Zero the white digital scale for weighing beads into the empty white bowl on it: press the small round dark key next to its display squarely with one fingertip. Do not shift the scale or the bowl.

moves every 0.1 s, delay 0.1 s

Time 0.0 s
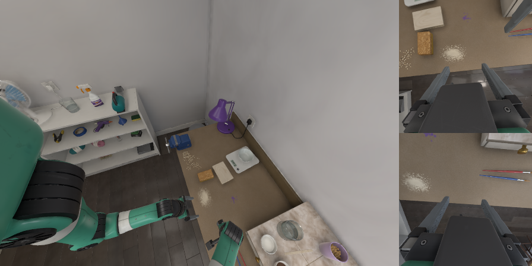C552 R529712252500600500533500406080e504607217 L495711282545588516533500406080e414632254

hold
B500503496
B502512486
B504525473
B506538459
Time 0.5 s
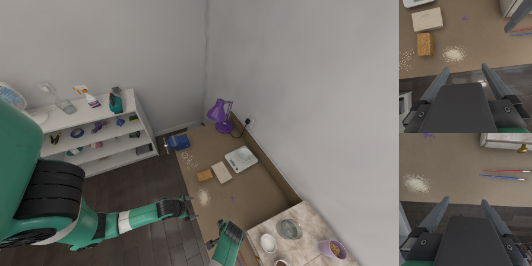C552 R529712252500600500533500406080e505607216 L495711282545588516533500406080e414632253

B508548448
B509555439
B511560433
B512563429
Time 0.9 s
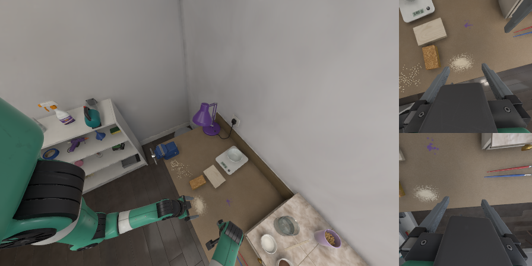C552 R529712252500600500533500405080e505607215 L495711282545588516533500406080e414632250

B512564429
B511561432
B510556438
B509548446
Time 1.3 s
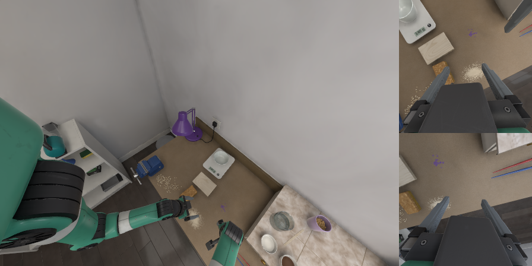C552 R529712252500600500533500405080e505607215 L495711283545588516533500406080e414632250

B507539456
B504528468
B502515482
hold
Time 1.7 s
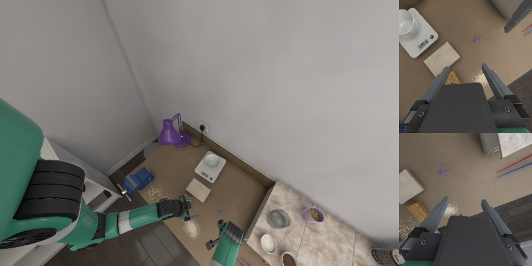C552 R529712252500600500533500405080e504607216 L495711283545588516533500406080e415632254

hold
hold
hold
hold
L506501509499496499500
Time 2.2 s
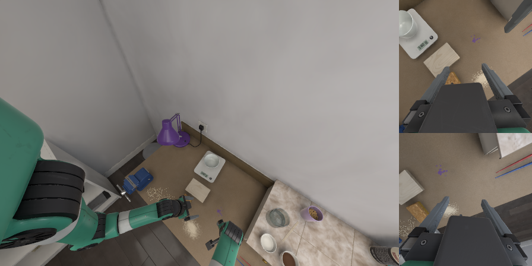C552 R529712252500600500533500405080e504607217 L495711282545588516533500406080e414632254

L513502518499491498500
L524503530498486497500
L531504539497482497500
L536503545496481496500
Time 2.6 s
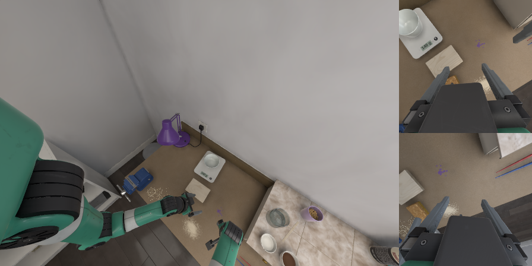C552 R529712252500600500533500405080e504607217 L500712289545587519543498410080e419633255

L538503548496481495500
L539502548496481495500
L539501549497482495500
L539499549497482495500
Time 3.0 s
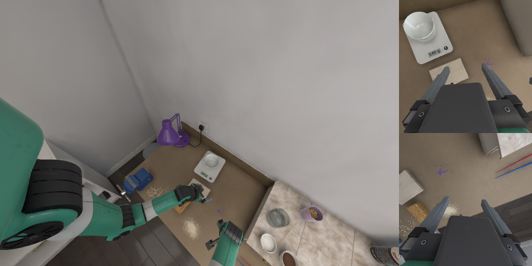C552 R529712252500600500533500405080e504607217 L512713304545586525561490421080e434636260

L538498549496483494500
L536497546496485494500
L532497542497487495500
L525497534498489496500
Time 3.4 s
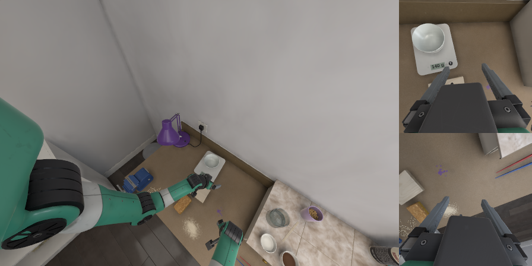C552 R529712252500600500533500406080e504607217 L526713322546584530575482436080e453633273

L519497525499492497500
L511498515
hold
hold
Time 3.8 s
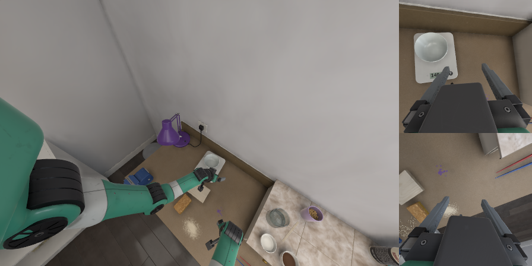C552 R529712252500600500533500406080e504607217 L531712328546583532579479442080e459631278

hold
hold
R500502500e500502500 L500502500
R500507500e500507500 L500508500e500507500
R500516500e500516500 L500516500e500516500
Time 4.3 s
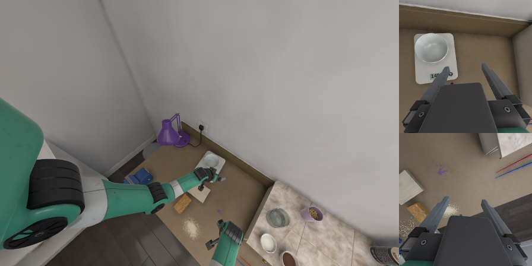C552 R529712252500600500533500406080e504608217 L531712329546583532579479442080e460631278

R500525500e498528497 L500525500e501522501
R500532500e496536494 L500532500e503526502
R500534501e496537494 L500534500e503527502
R501534501e497534496 L500533500e503528502
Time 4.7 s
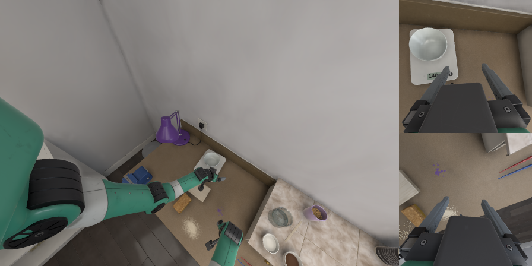C552 R529713252500600501533500406080e503609215 L531713329546583532579479442080e460630279

R501532501e499531499 L500530500e501528501
R501531501e500530499 L500530500e501529501
R501530501e500529500 L500529500e500529500
R501527501e501526502 L500526500e498530499
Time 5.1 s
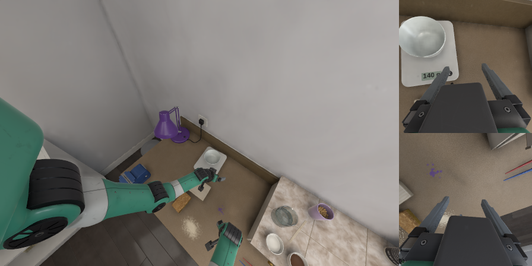C552 R529713252500600501533501406080e503609215 L531713329546583532579479442080e461629279

R501520501e505515507 L500519500e496527497
hold
hold
hold
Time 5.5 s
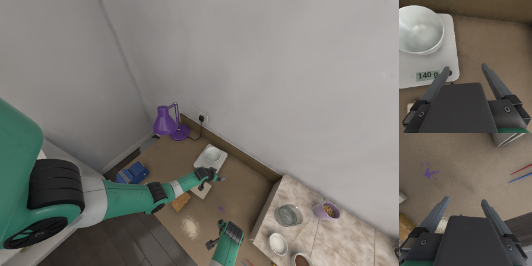C552 R529712252500600500533500406080e504607216 L531712329546583532579479442080e460630278

hold
hold
hold
L500503499498500502500
L500506499497500503500
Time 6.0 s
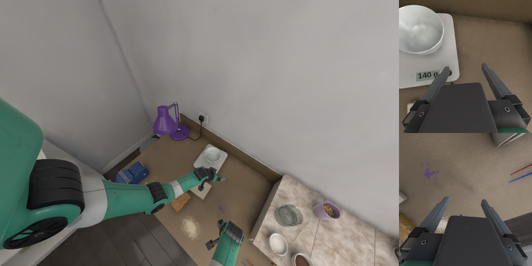C552 R529712252500600500533500405080e504607217 L531712329546583532579479442080e460631278

L501509499496500504500
L501509499496500504500
L501509499
L500507500499500502500
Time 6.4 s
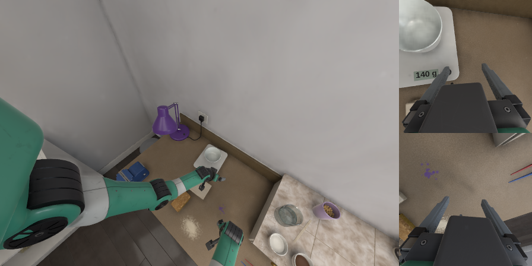C552 R529712252500600500533500405080e504607217 L532715328542586528580480443080e464628281

L499507499
L499506499
L499505499
L499504499
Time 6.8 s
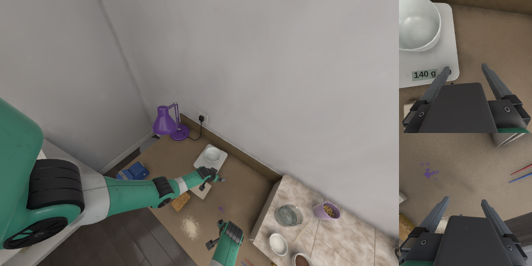C552 R529712252500600500533500405080e504607217 L532717328541586529580481443080e465628282

hold
hold
hold
L498495498499500499500
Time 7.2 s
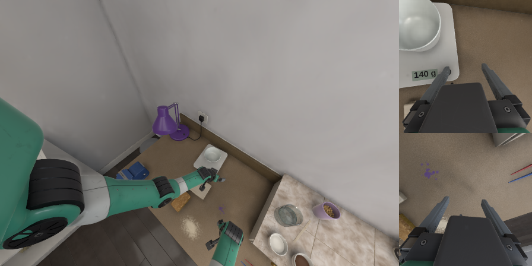C552 R529712252500600500533500406080e504607217 L532717328541587529580482443080e466627282

L496485497500500498500
R499500500 L490472493501500497500
L484462489502500495500
L476459483503500494500
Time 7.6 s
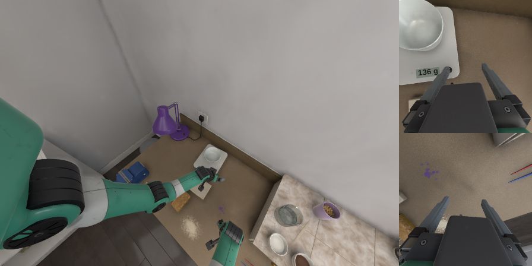C552 R529712252500600500533500406080e504607217 L529709327543585530579480443080e457632276

L470460478503500494500
L465465475504500495500
L463470474503500495500
L463476474503500495500
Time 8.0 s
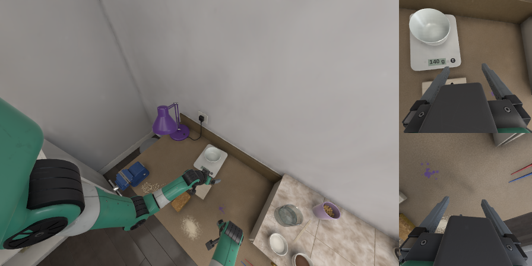C552 R529712252500600500533500405080e504607217 L520699320547582533578478442080e444635267

L465481475503500496500
L471486479502500497500
L478491483502500498500
L487495490
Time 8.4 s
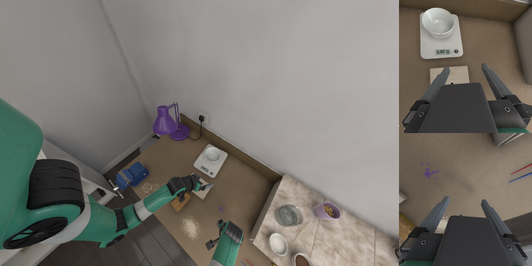C552 R529712252500600500533500405080e504607217 L508692312551579535577476441080e427635255

hold
hold
hold
hold
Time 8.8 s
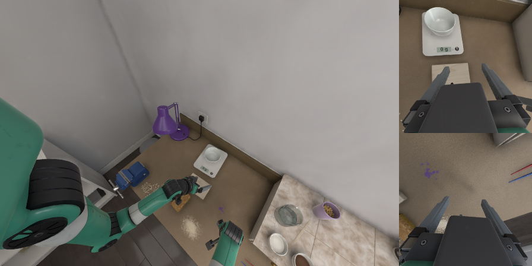C552 R529712252500600500533500405080e504607217 L506691310551578536577476441080e425634254

hold
hold
hold
hold
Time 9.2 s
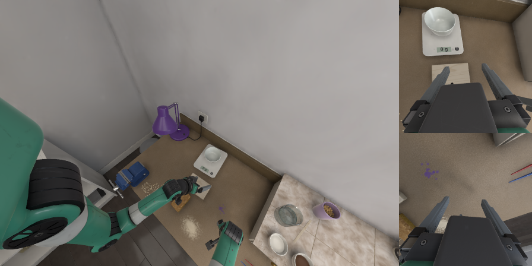C552 R529712252500600500533500405080e504607217 L506691310551578536577476441080e425634254

hold
hold
hold
hold
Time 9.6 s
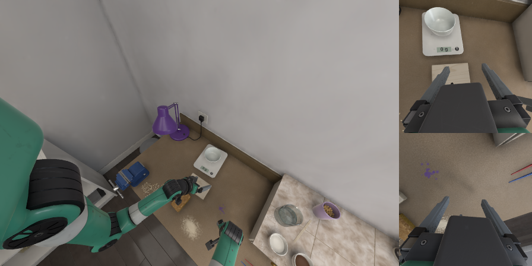C552 R529712252500600500533500405080e504607217 L506691310551578536577476441080e425634254

done
